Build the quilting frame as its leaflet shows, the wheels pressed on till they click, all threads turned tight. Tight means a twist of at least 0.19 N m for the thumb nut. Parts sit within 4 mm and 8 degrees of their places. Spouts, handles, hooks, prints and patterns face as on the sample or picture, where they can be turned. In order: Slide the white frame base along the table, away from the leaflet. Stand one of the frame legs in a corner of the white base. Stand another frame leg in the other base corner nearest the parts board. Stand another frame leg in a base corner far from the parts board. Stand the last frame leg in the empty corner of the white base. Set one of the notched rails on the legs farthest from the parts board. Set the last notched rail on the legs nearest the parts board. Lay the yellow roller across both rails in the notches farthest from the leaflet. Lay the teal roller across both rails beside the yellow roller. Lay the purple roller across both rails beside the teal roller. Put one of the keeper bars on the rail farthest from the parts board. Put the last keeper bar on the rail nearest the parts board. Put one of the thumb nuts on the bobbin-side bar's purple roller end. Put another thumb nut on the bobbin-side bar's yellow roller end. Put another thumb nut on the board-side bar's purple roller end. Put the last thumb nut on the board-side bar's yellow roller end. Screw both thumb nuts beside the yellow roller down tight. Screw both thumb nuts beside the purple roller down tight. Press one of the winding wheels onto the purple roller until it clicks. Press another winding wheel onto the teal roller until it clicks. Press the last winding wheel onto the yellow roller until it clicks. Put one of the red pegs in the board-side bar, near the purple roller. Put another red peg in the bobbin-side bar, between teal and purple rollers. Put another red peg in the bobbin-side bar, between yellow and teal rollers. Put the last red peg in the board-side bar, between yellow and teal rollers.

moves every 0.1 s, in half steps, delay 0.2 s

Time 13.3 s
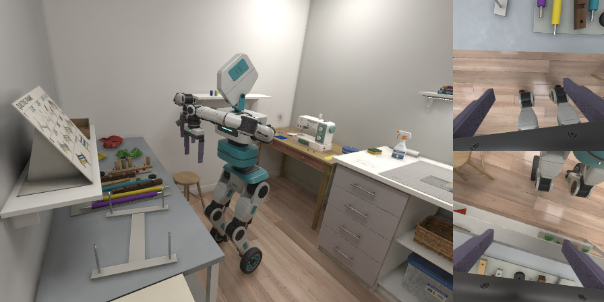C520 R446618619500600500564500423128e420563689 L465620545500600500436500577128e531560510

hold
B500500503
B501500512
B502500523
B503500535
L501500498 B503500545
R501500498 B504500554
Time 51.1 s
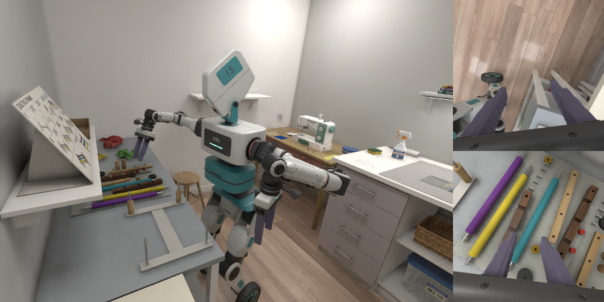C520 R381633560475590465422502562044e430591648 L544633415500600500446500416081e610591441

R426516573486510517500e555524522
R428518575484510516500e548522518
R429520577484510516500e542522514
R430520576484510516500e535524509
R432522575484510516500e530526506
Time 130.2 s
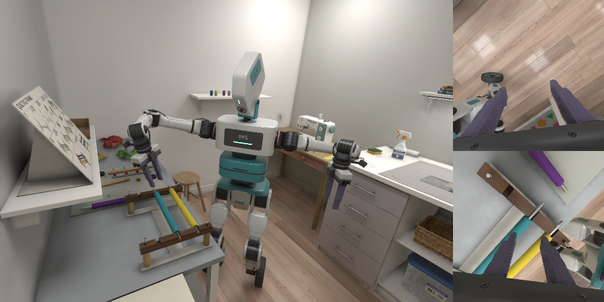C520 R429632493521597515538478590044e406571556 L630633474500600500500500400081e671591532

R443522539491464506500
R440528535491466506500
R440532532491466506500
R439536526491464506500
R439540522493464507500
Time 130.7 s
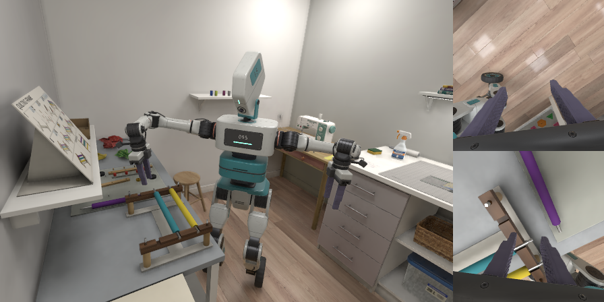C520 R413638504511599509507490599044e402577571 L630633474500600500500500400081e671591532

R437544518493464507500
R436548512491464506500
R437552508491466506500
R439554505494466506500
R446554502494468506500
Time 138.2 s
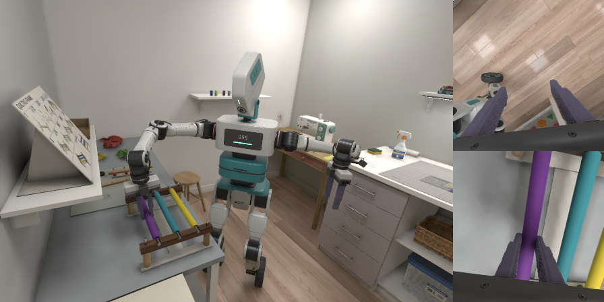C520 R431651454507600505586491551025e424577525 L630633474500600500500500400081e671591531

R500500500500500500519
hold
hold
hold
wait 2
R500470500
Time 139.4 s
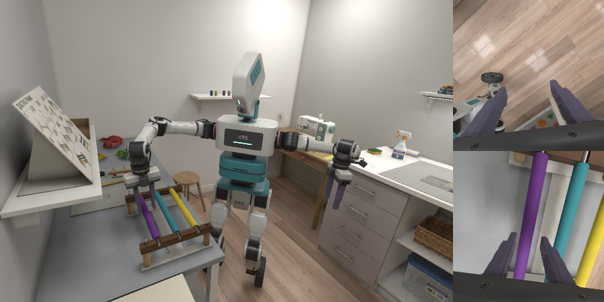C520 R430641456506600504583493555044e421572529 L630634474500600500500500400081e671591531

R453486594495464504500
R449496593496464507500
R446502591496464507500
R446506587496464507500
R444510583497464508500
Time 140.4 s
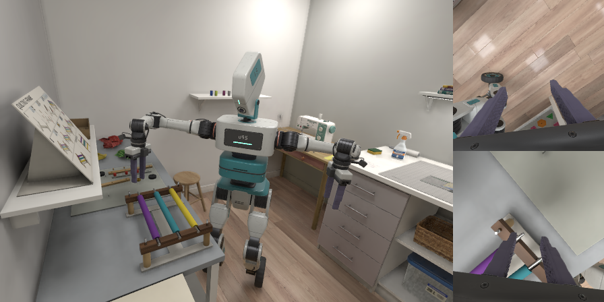C520 R403636504495600493530508595044e401581583 L630633474500600500500500400081e671591531

R437522568501464510500
R434522566499464509500
R432524565499464512500e524542562
R429528566501464513500
R429530563502464511500
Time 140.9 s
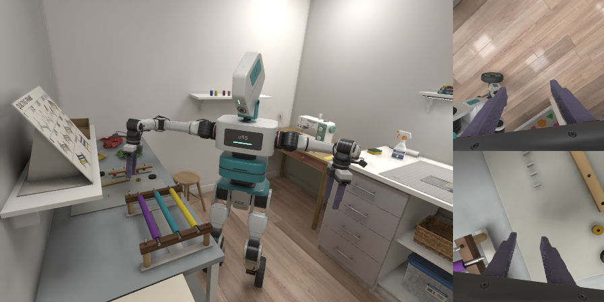C520 R385641523490599488495511599044e405591603 L630633474500600500500500400081e671591531

R426532563502464511500
R423534561504464512500
R421538560504464512500e517516526
R420538554504466512500e514516519
R427540547504470512500e506508509
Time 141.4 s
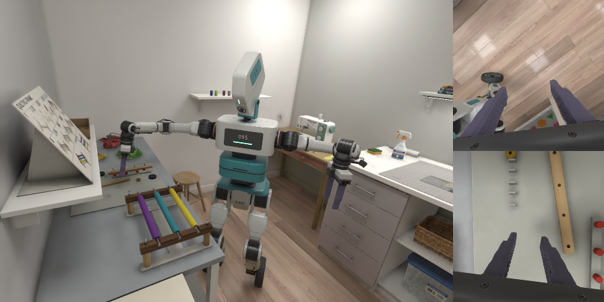C520 R365650541484598485461508592044e411598616 L630633474500600500500500400081e671591532

R443536534503476509500e502502504
R461532522503484507500
R479518510502492504500
hold
hold
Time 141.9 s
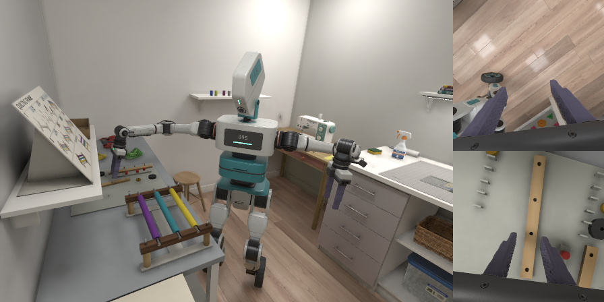C520 R348660552480597483439501579044e413600618 L630633474500600500500500400081e671591531

hold
hold
hold
R498518496
R496534495500498500500
R494536494
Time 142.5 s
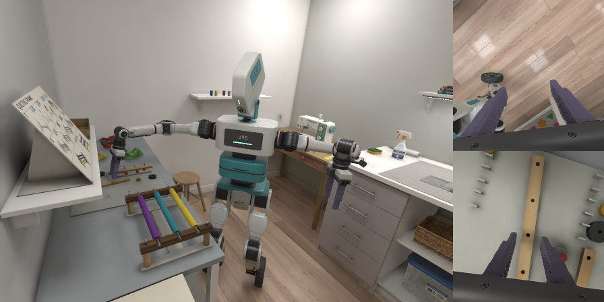C520 R347661553480597484438500578044e413600618 L630633474500600500500500400081e671591531

R496532495
R497526498
R498518499e501506498
R498510499
R500504500
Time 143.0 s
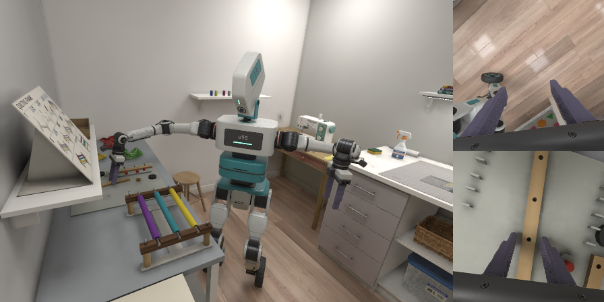C520 R346670552480597484437500578044e412599617 L630633474500600500500500400081e671591531

hold
hold
R500500500500500500471
hold
hold
hold
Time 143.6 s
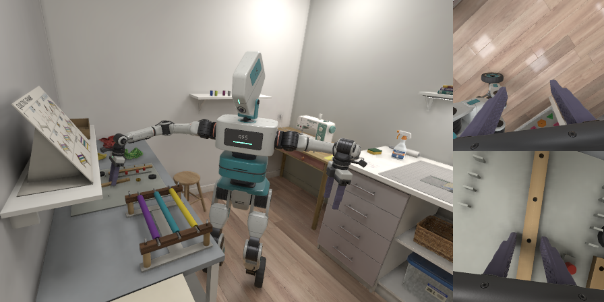C520 R346671551480597483437500578044e412600616 L630633474500600500500500400081e671591532

hold
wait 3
R508474496
R519446489499502502500
R538432475
R557430461498502499500e500502500
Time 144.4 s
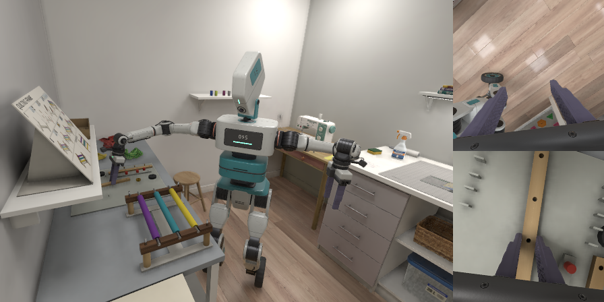C520 R347669551480597483437500578025e412600617 L630633474500600500500500400081e671591532

R568434452498502499500e498504496
R573442448497502501500e494496491
R576448445e490492483
R580452443498502499500e485488476
R581458441e483486472
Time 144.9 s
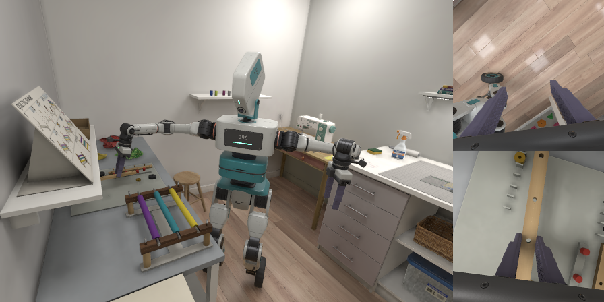C520 R362651541478596482439501579025e412600617 L630633474500600500500500400081e671591531

R582464439498502499500
R583468438498504499500
R585470439
R585472439498502499500
R583476438498502499500
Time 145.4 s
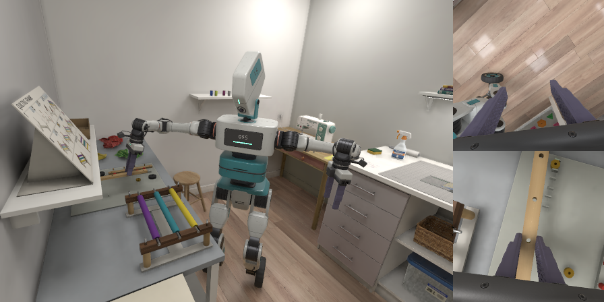C520 R384640524477596482441501581025e407594609 L630633474500600500500500400081e671591532

R584480436
R585482434498502499500
R585484434498504499500
R584486436e500450411
R585490434500502500500
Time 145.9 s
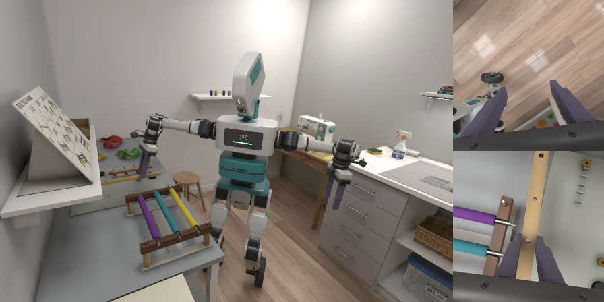C520 R408633507477596482443502582025e402583589 L630633474500600500500500400081e671591532

R584490433
R584494433499502497500
R584496433499504497500
R584498433
R585500432500502500500e549468405
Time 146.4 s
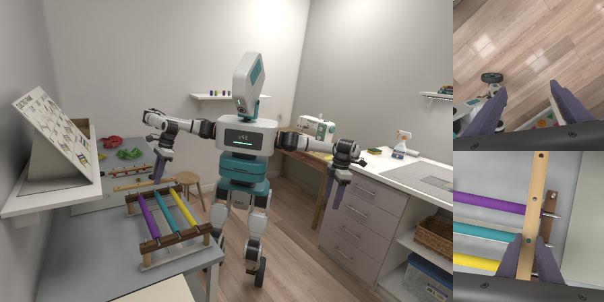C520 R431630488477596483445501584025e405571562 L630633474500600500500500400081e671591531

R583502431
R581504429501502498500
R579508430
R579510430498502499500
R573514431498502499500
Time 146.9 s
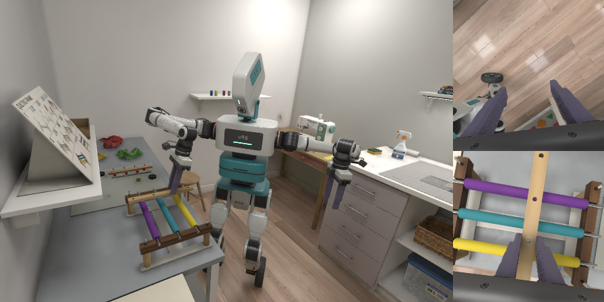C520 R454631469477596485448500585025e419564535 L630633474500600500500500400081e671591531

R564518434
R545520444500500500500
R527518456500500500500
R511510476
R502502494498500499500
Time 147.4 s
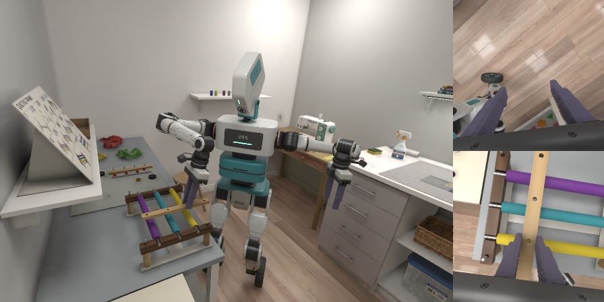C520 R472635451477596487449500586025e438566516 L630633474500600500500500400081e671591531

hold
hold
R504502476
R508504452
R510504442
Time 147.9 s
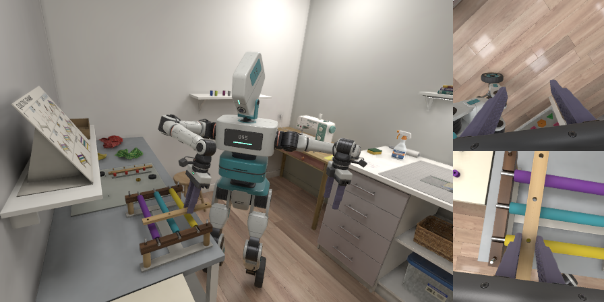C520 R474636448478597487449500586025e440567515 L630633474500600500500500400081e671591531

R511502440
R509502448
R506504458
R504508476
R503512492
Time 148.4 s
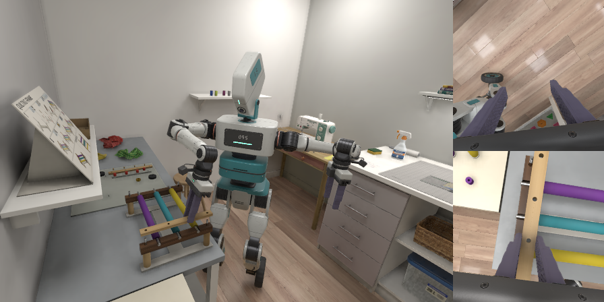C520 R476638434478597487450500586025e453571508 L630633474500600500500500400081e671591531

R500514500
R500512500
R498508499
hold
hold
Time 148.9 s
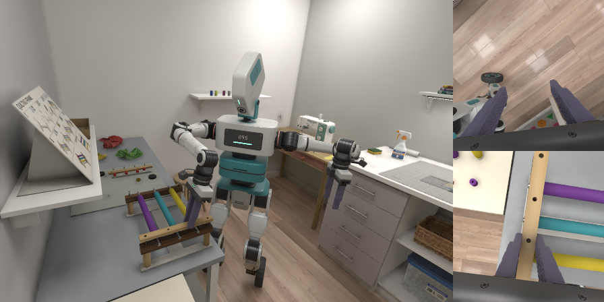C520 R477641431478597487449500586025e456573506 L630633474500600500500500400081e671591531

hold
R502506501
R501512503
R499516502
R500514500501498498500
R500510500
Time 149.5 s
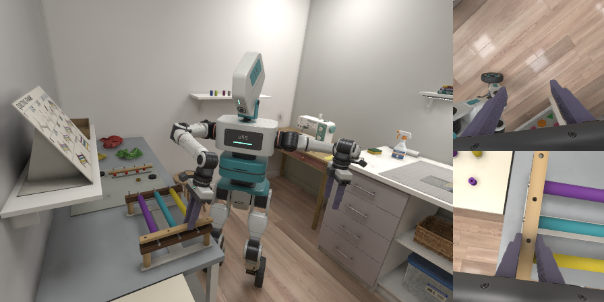C520 R477642431477597487449500586025e456574506 L630633474500600500500500400081e671591531

R502504501501500498500
hold
R500498500
R500500500
R500506500
R500512500
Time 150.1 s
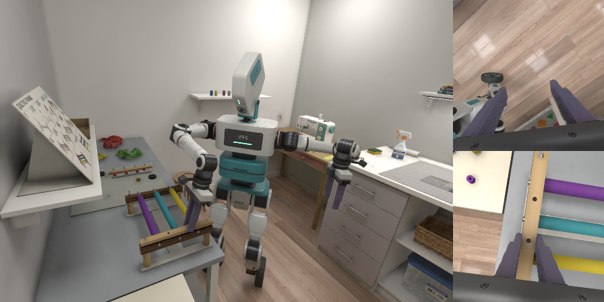C520 R477644431478597487449500586025e455575506 L630633474500600500500500400081e671591531

R500510500
hold
hold
R500500500500500500519
hold
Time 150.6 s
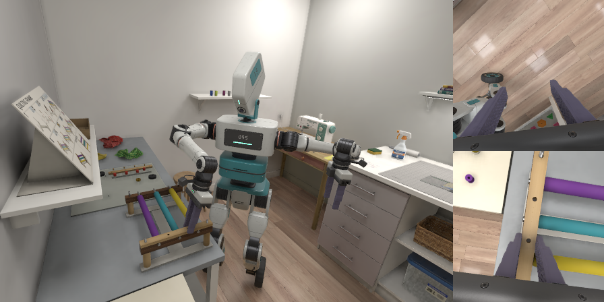C520 R477646431478597487449500586025e455576506 L630633474500600500500500400081e671591531

hold
hold
hold
hold
R494476508
R485452519500498500500
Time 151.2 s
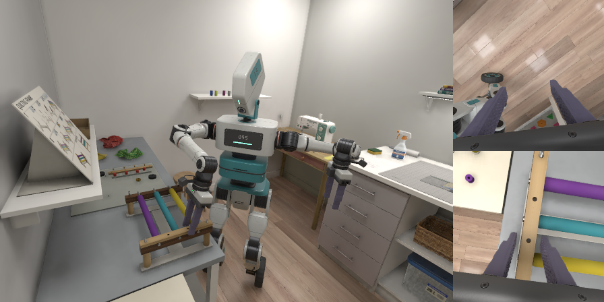C520 R476646431478597487449500586044e455576506 L630633474500600500500500400081e671591531

R465446541502494501500
R443454563503492499500e418460546
R429464573504494498500
R426476578504494498500
R424484577504492498500
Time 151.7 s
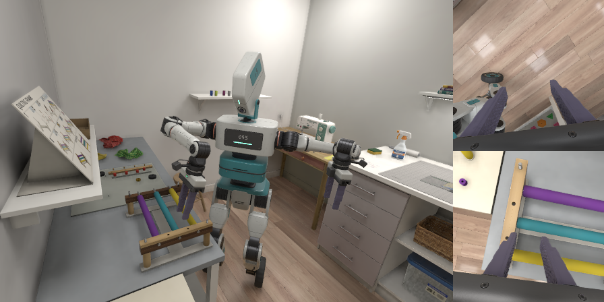C520 R467635442479597486445500584044e443568512 L630633474500600500500500400081e671591531

R422488576504490498500
R422492576506490499500
R421496574506492499500
R421500574504492498500
R421502574504492498500
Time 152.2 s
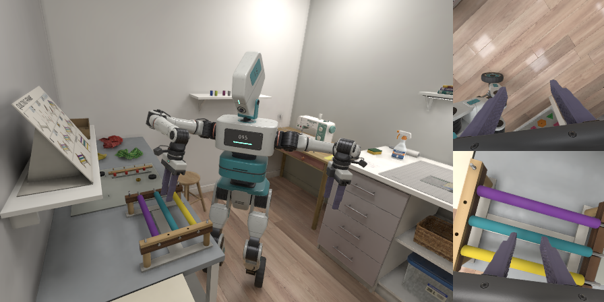C520 R446631463481597487438499579044e420566532 L630633474500600500500500400081e671591532

R421504574507492497500e455514588
R421506574507492497500
R422508573504492498500
R421510574504492498500
R422512573505490496500
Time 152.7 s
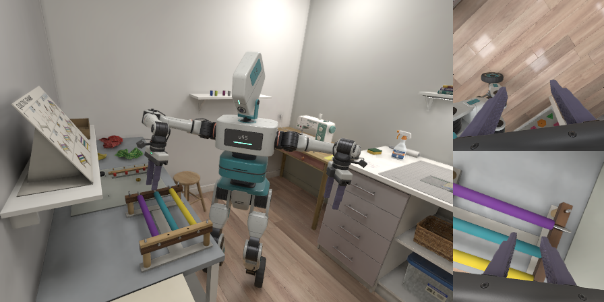C520 R425632483485598489432498573044e406571557 L630633474500600500500500400081e671591532

R423514571507490497500
R425516568506492499500
R431516562504494498500
R444512551504494498500
R458510537504496498500
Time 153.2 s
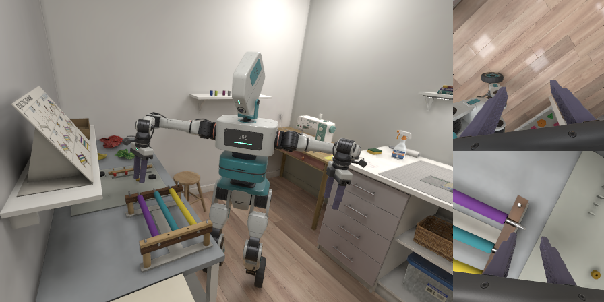C520 R404636503489599491426498567044e401580580 L630633474500600500500500400081e671591532

R477506520
hold
hold
hold
hold
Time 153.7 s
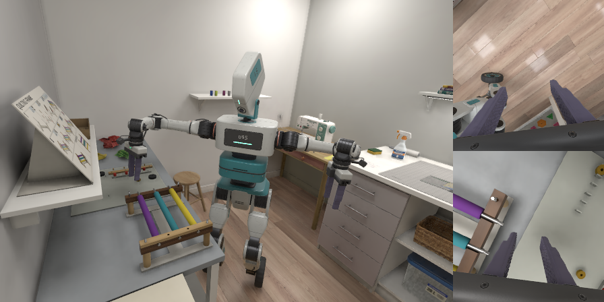C520 R396637510491599493424498565044e402584589 L630633474500600500500500400081e671591532

B501500499
B505500491
B512500477
B520499461
R497502501 L498500496 B528499448
L497500498 B533498438
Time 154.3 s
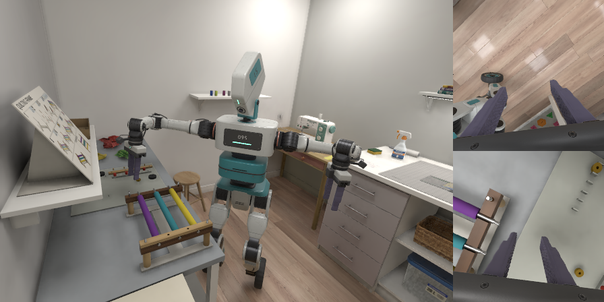C520 R394637512490599493427497568044e401584591 L626633469500600500497500400081e669591525

B536498433
R499502502 L498500499 B536498432
B534498434
R502500501 B530498441
B525498452
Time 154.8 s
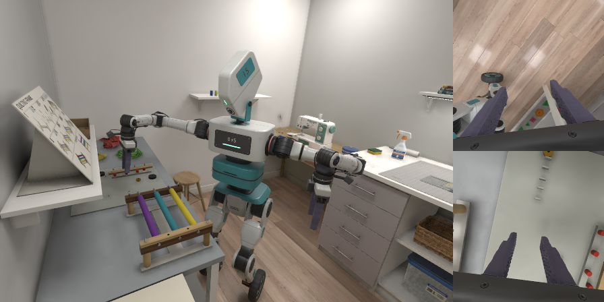C520 R376637532489599496444498583044e402584606 L592633435500600500474500404081e647591480

R501498498 B518499466
L503500502 B509500482
hold
R503498499
L502500501
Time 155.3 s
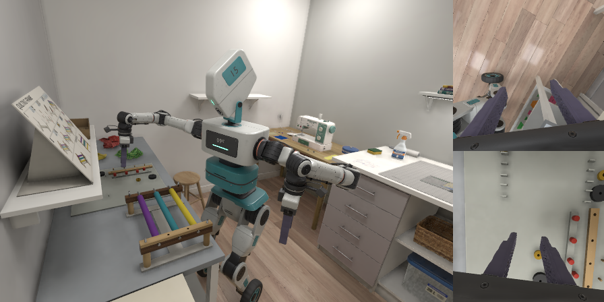C520 R367638547489599497458498591044e405584617 L564633417501600501458501409081e626591452

R498502499
hold
hold
R489508524500498500500
R476518549499496497500
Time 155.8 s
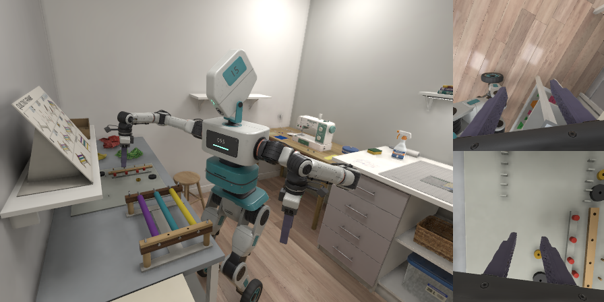C520 R368637547489599497458497591044e405584616 L565633418500600500459500409081e627591453

R469528571501496496500
R464534582501494496500
R461538587501492496500
R461540590501492496500
R462542588502492494500
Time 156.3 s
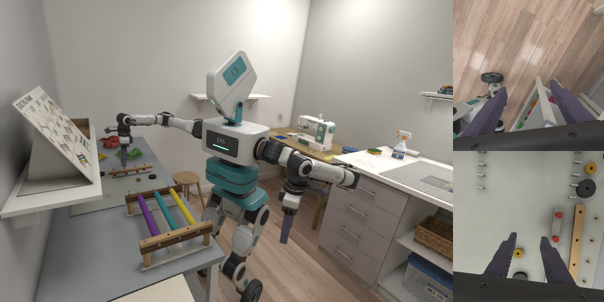C520 R360644563492600497454499589044e410588624 L565634418500600500459500409081e627591453

R462544585503492495500
R462544578503492495500
R466542571503492495500
R471538553503494495500
R480532533504496498500
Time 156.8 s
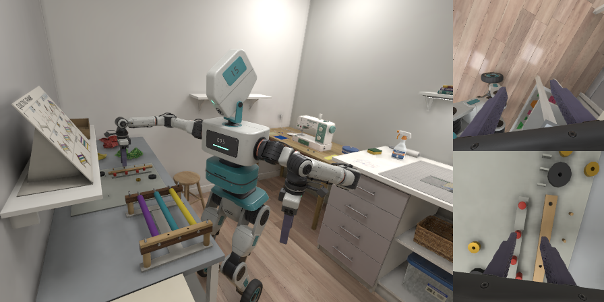C520 R350656587498600498448501585044e414590629 L565633418500600500459500409081e627591453

R490518515
R497504505
hold
hold
R501518503
R500534507500502500500
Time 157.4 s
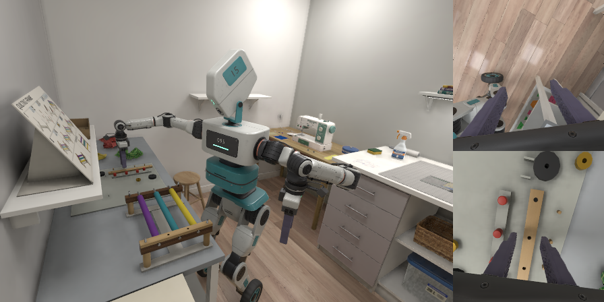C520 R346661593500600500445500584044e413589627 L565633418500600500459500409081e627591453

R501538506
R502532501
R500526500
R500518500
R500510500
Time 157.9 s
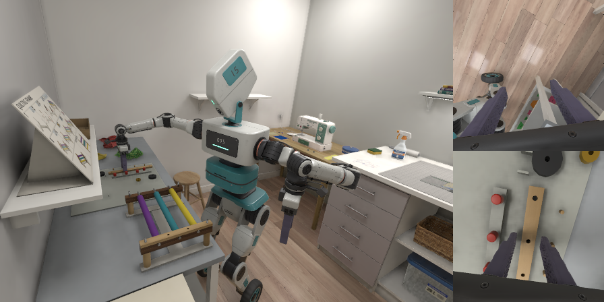C520 R347669594500600500446500584044e413589627 L565633418500600500459500409081e626591453

hold
hold
hold
R500500500500500500471
hold
hold
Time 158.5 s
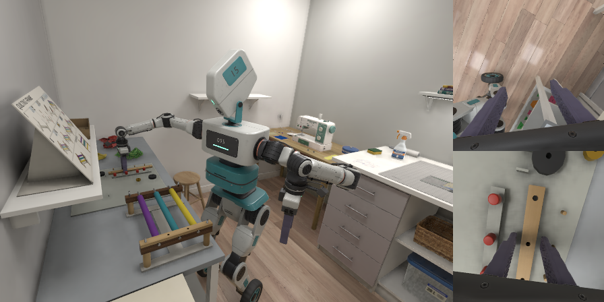C520 R346672594500600500446500584044e413589627 L565633418500600500459500409081e626591453

hold
hold
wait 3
R502472497e505506503
R508444491e510510507
R523432472
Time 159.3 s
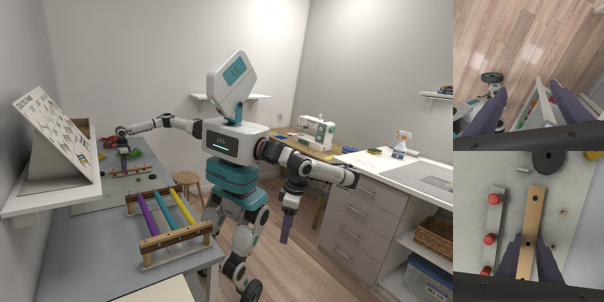C520 R347671594500600500446500584025e413589627 L565634418500600500459500409081e626591453

R541434450
R551442435501502498500
R555450426
R556458420
R556462420500500500500
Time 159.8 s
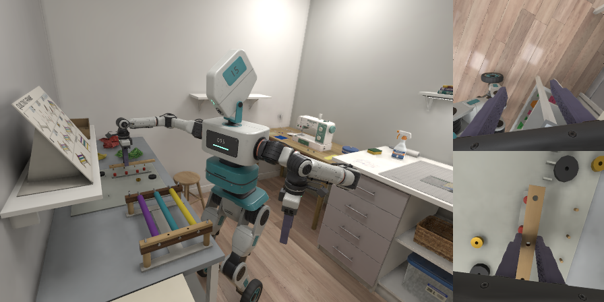C520 R356654582499600500447499585025e415591629 L565634418500600500459500409081e626591453

R558466418
R559470417
R557472415499502497500
R555474414
R555476414
